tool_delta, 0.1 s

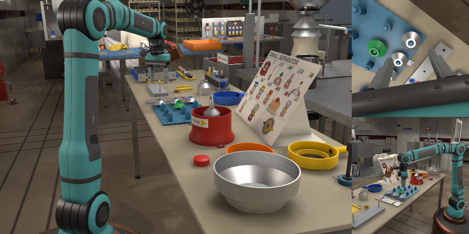R -88 319 1590, 1 100 -1, -85 1 53, 67. Camera 445, -1 30 95, 100 3 0

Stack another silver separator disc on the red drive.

R499502556499500500500
